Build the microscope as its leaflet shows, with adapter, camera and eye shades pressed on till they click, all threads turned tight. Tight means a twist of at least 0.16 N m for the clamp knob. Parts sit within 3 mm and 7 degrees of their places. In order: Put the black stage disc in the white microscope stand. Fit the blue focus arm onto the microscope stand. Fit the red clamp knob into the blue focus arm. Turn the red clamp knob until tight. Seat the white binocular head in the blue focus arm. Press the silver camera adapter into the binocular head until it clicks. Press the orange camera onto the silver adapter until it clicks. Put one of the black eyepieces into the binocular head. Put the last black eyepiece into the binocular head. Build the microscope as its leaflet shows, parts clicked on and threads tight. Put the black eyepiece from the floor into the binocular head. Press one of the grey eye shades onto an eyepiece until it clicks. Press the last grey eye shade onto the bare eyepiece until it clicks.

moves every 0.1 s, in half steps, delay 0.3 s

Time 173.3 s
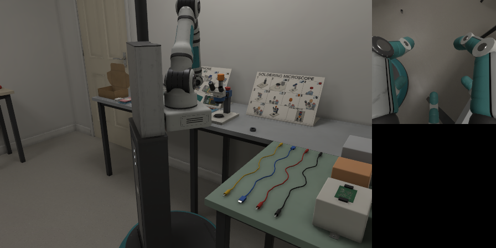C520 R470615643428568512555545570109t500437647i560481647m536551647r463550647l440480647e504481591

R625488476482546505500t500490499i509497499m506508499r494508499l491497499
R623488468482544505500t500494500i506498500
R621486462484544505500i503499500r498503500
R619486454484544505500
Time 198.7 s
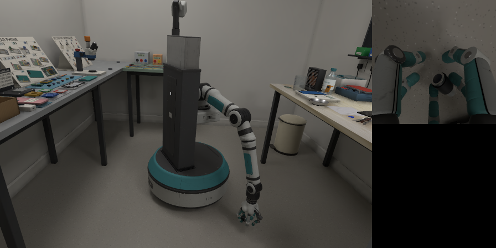C522 R609757507500600499420501561055t500465646i533489646m521528646r479528647l467489646e583602544

R500478500
R500456500r503500499
R501430498m497499500
R499414502502498501500r504500499
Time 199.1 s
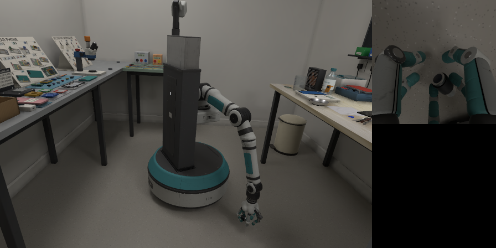C522 R609756508500600500420500561055t500465646i533489646m521529646r479528647l467489646e583601543

R500402503502496501500
R500400507500494500500
R499400509500490500500m496499499
R500400510502486501500
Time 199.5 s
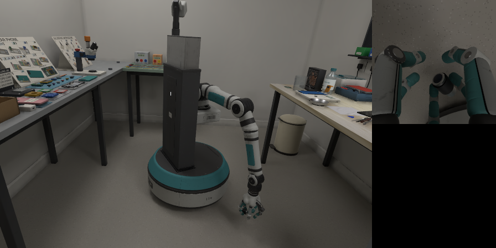C522 R609740508500600500420500560055t500465646i533489646m521529647r479529647l467489646e583587542

R501398513502484501500
R501396516502482501500
R500394517502480501500m496499499
R501394518500478500500
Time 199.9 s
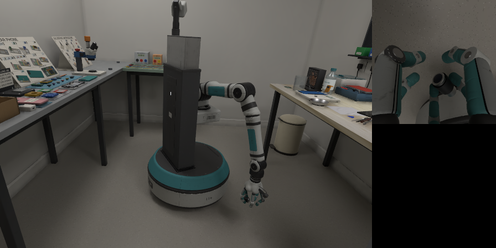C522 R609718509500600499415500553055t500465646i533489646m521529647r479529647l467489646e583566545

R499394522500476500500
R499394522502474501500
R499396524502472501500
R501396526502472501500
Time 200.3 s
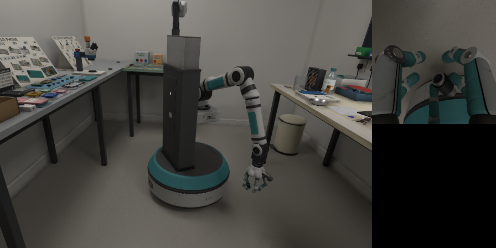C522 R609695513500600499408501539055t500465646i533489646m521529647r479529647l467489646e579545551

R501396526502470501500m496498499
R499396524502470501500
R498396526500470500500
R499396529501470498500m495499499
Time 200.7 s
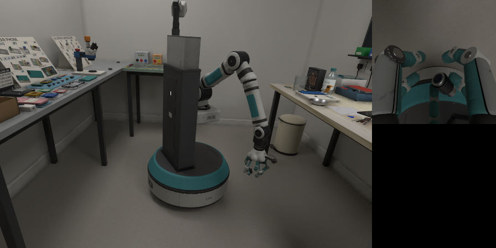C522 R609672519500600500402500518055t500465646i533489646m521529647r479529647l467489646e573527562

R499396532502472501500
R501398533502472501500
R501398533502472501500
R500398534502472501500r504499500
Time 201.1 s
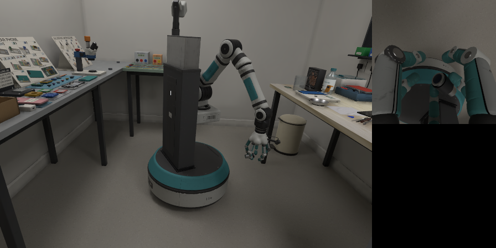C522 R608649525501600500400501495054t500465646i533489646m521528647r479529647l467489646e564513575

R500400537500472500500
R500402537500472500500
R500404537502474501500
R500412537502476501500
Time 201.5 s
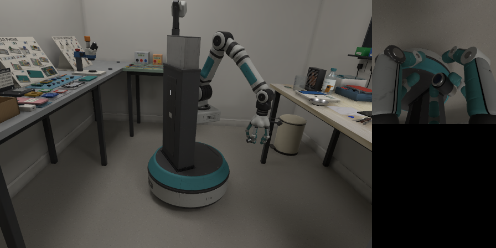C522 R608627532500600500404500474055t500465646i533489646m521528647r479529647l467489646e554503590

R500434530502482501500
R500456520500488500500m496500498r504498498
R501478508
hold
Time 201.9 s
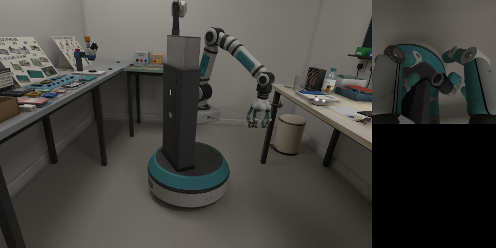C522 R608609540500600500410500457055t500465646i533489646m521528647r479529647l467489646e544499602

Rm496500499
hold
hold
R500494500m495500500r504500499
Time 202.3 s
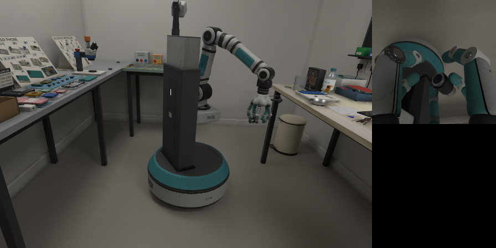C522 R608603542500600500412500452054t500465646i533489646m521528646r479528646l467489646e541498605

R500486500e501488498
R500476500e501474498
R500468500e501466498
R499462502e501462498
R500454500e500458500
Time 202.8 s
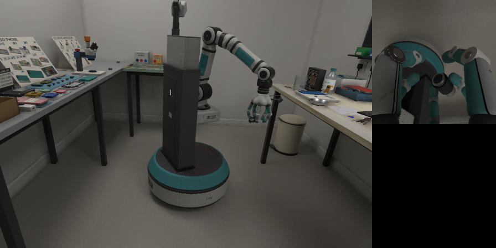C522 R609602542500600500412500452055t500465646i533489646m521529646r479528646l467489646e541497605

R500446500e498458503
R500450500m496499499e499460502
R499458502e500460500
R499460502r505500500e501460498
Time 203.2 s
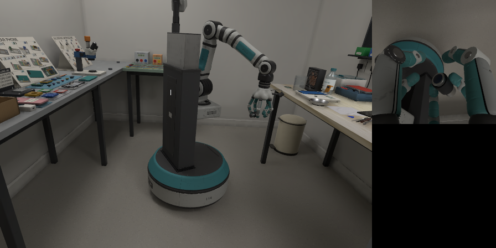C522 R609593542500600500412500452055t500465646i533489646m521529647r479528646l467489646e541489605

R500458500m496498500e501460498
R500456500m496498499e501460498
R498460499e501460498
R498458499e501460498
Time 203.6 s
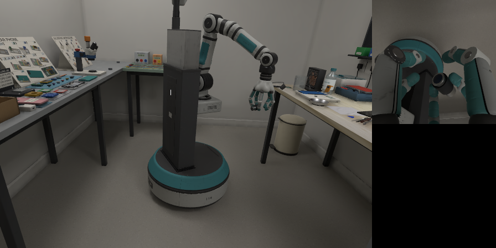C522 R609584542500600500412500452055t500465646i533489646m521529647r479528646l467489646e540480606

R499460502e501460498
R499458502e500460500
R500458500e501460498
R500456500r504499498e501460498
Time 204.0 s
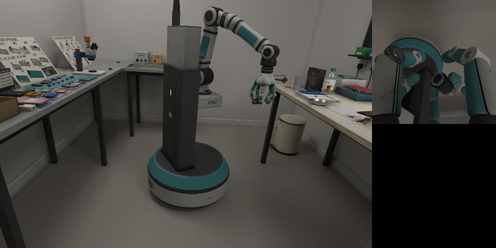C522 R608574542500600500412500452055t500465646i533489646m521528647r479529647l467489646e540471606

R500460500e501460498
R500460500e501460498
R500458500e501460498
R499458502m496500499e500460500
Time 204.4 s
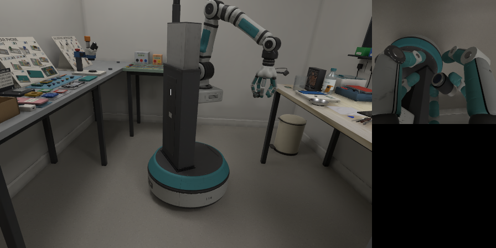C522 R608566542500600500412500452055t500465646i533489646m521528647r479529647l467489646e540462606

R499460502e500460500
R500462500r505499499e501460498
R500460500e502460497
R500458500e501458498
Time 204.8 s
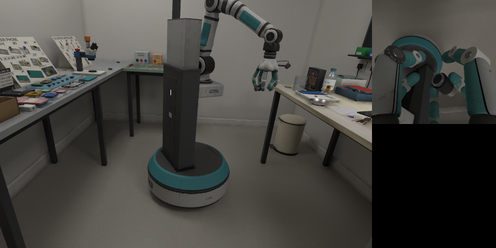C522 R609557542500600500412500452054t500465646i533489646m521528647r479529646l467489646e540453606

R500456500m495500499e500458500
R500458500r504498500e501460498
R500464500e501460498
R499472502e504462495
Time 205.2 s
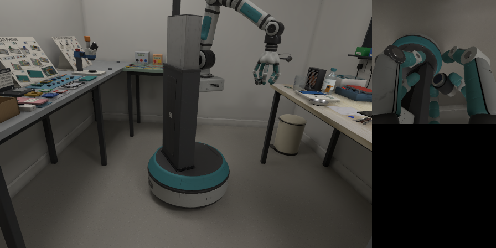C522 R609547542500600500412500452055t500465646i533489646m521528647r480529646l467489646e540444606

R499482502e502474497
R500492500
Rr505499499
hold
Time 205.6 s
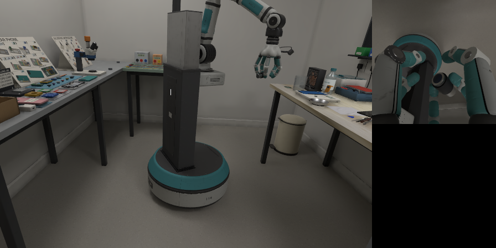C522 R608540542500600500412500452054t500465646i533489646m521529647r479528647l467489646e541435605

hold
hold
B500501502
Rm496499499r505500498 B501503508
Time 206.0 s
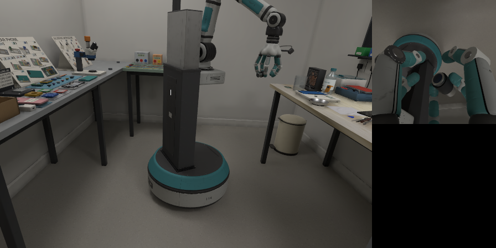C522 R608539542500600500412500452054t500465646i533489646m521529647r479528647l467489646e541434605

B503506517
B505509526
B507512535
B508516544
B508519552
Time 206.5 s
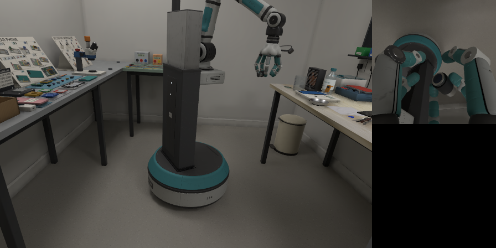C522 R609539544500600500413500451054t500465646i533489646m521529647r479528647l467489646e541434607

B509521559
B510523565
B511525570
Rm495499499 B512526574
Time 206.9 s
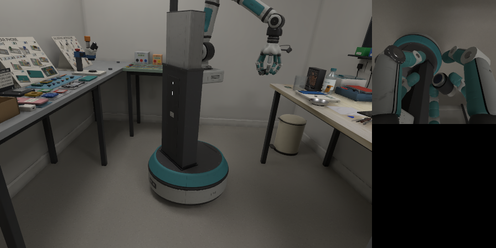C522 R617539566500600500420500439054t500465646i533489646m521529647r479528646l467489646e540434617

Rr504500500 B512527577
B512528579
B513529580
B513529580
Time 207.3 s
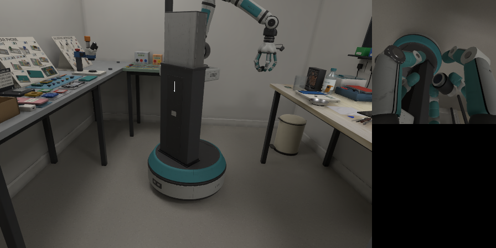C522 R622539594500600500433500426054t500465646i533489646m521529647r479528646l467489646e537434634

Rr505499499 B512528578
B511527576
B511526572
R498498499502500501500 B511524568
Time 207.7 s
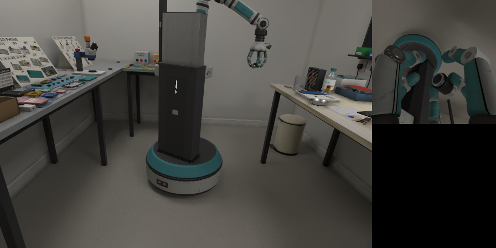C522 R621539634500600500452500412055t500465646i533489646m520528647r479529647l467489646e529434651

B510522562
B509519555
B508516547
B507514540
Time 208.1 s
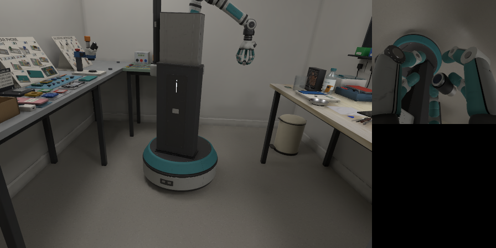C522 R609539673500600500476500403055t500465646i533489646m520528647r479529647l467489646e518434665

Rr505498498 B505511531
B504508522
B502504512
B501501506
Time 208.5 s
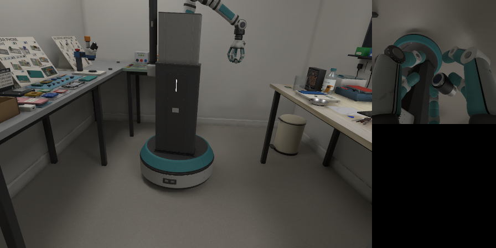C522 R598539694500600500491500400055t500465646i533489646m521528647r479529647l467489646e509434673

B503499507
B506499515
Rr505500499 B510499525
B514499535
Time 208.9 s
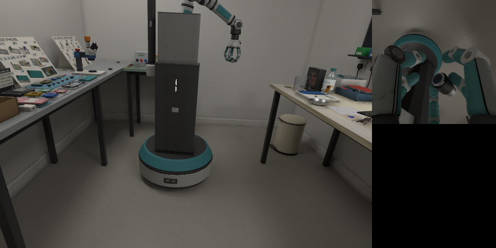C522 R594539700500600500495500400054t500465646i533489646m521528647r479528646l467489646e506434675

B518499544
B520498552
Rm496500499 B523498558
Rr505500500 B525498564
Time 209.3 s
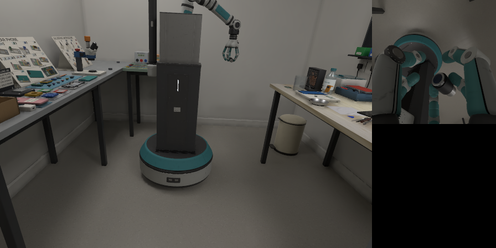C522 R592539711499600501503501400054t500465646i533489646m521528647r479528646l467489646e505434680

B528499570
B529499575
B530498578
B531498579
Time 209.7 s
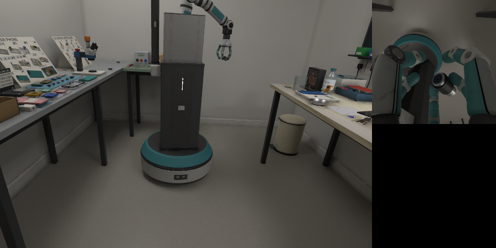C522 R582539738499600500520500402055t500465646i533489646m521529647r479529646l467489646e502434691

Rm495499499 B532498580
B532498580
Rr504499498 B531498579
B529499576
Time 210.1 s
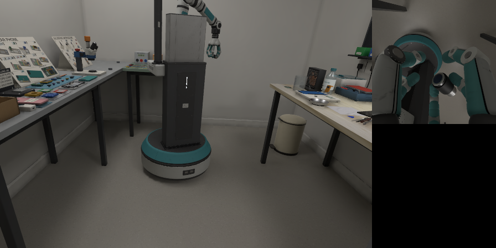C522 R562539770499600500542500409055t500465646i533489646m521529647r480529647l467489646e495434706

Rr504498498 B528499572
B526498568
Rm495498498 B524498562
B521498555
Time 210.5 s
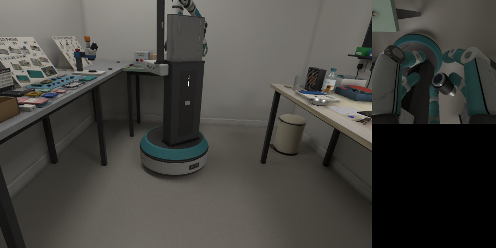C522 R534539797499600500563500422055t500465646i533489646m521529647r480529646l467489646e484434719

Rr505499500 B519499547
R501498498m496499499 B516499539
B512499530
B508499521
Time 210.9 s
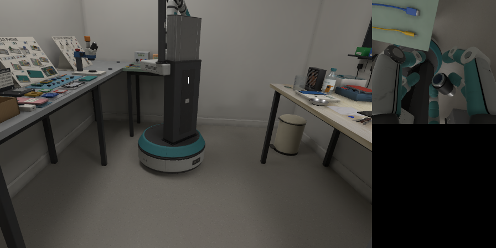C522 R507539813500600500577500436054t500465646i533489646m520528646r479528646l467489646e474434727

Rm496500500 B504499512
Rr505500499
hold
hold
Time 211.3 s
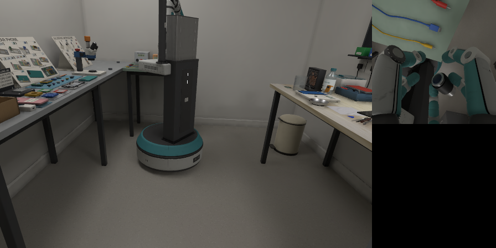C522 R493539819500600500582500443054t500465646i533489646m520528646r479528647l467489646e468434730

hold
Rr504500498
hold
hold
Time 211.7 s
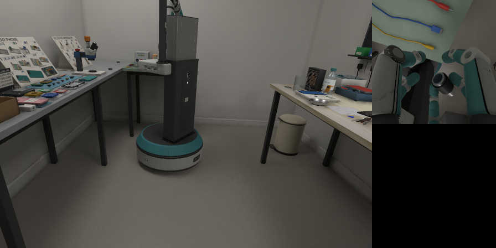C522 R492539819499600500583500444054t500465646i533489646m521528647r480528647l467489646e467434730

hold
hold
R481500499499498504500
R459500495499494509500m495500499r504499500
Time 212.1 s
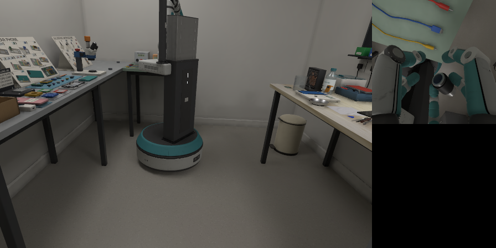C522 R492539819499600500583500444055t500465646i533489646m521528647r479529646l467489646e467434730

R433498493498492513500
R414498492495490516500
R403500491496486519500m495499499
R398500490496486522500
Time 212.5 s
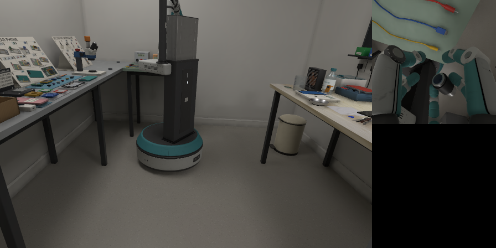C522 R489539819497600499583502445055t500465646i533489646m521528647r479529646l467489646e467434730

R397500492497488525500
R397500492498488523500
R398500490498486523500
R398500490498486523500
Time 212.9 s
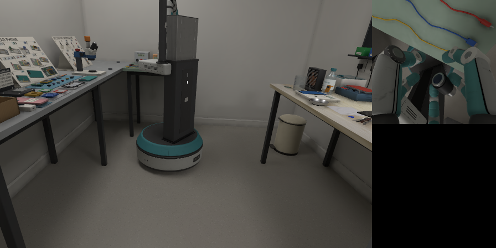C522 R467539817483598495587513453055t500465646i533489646m521529647r479529647l467489646e465433729

R397500492499488524500
R397500492499488524500r505498499
R398500490499488524500
R398500490499488524500
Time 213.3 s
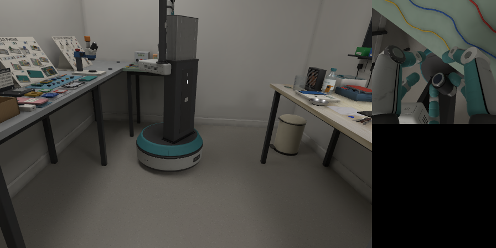C522 R444539815468594491588527462055t500465646i533489646m521529647r479529647l467489646e464433730

R397500492501488526500
R397500492502490524500
R397500492502490524500
R397500492502490524500r505499498
